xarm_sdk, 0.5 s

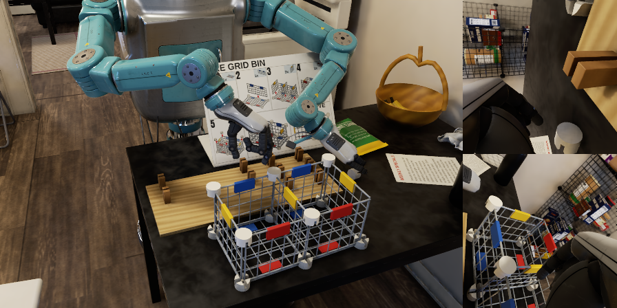R 640 -4 198, 3 2 -100, 67 74 4, 33, tips 15 13 124, 15 80 125, 6 43 74. L 569 345 48, -12 68 -72, -98 -18 0, 34, tips 15 -13 125, 15 -80 125, 6 -43 74. Camera 1319 -299 681, -79 29 -54, 34 94 0
right.set_servo_cartesian([639.8, -3.9, 198.2, 177.7, 0.4, 137.5])
right.set_gripper_position(295)
right.move_thumb(15.4, 13.4, 124.4)
right.move_index(14.9, 80.3, 125.4)
right.move_middle(6.0, 43.3, 74.3)
left.set_servo_cartesian([569.2, 345.0, 48.5, -179.6, 43.8, -79.4])
left.set_gripper_position(298)
left.move_thumb(15.0, -13.2, 124.5)
left.move_index(14.7, -80.2, 125.4)
left.move_middle(6.0, -43.4, 74.3)

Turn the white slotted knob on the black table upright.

right.set_servo_cartesian([639.8, -4.0, 198.1, 177.7, 0.4, 137.5])
right.set_gripper_position(296)
right.move_thumb(15.5, 12.7, 124.3)
right.move_index(14.8, 80.4, 125.4)
right.move_middle(6.0, 43.5, 73.9)
left.set_servo_cartesian([569.1, 345.3, 48.4, -179.5, 44.0, -79.3])
left.set_gripper_position(300)
left.move_thumb(15.0, -13.3, 124.6)
left.move_index(14.7, -80.3, 125.4)
left.move_middle(6.6, -43.5, 74.5)
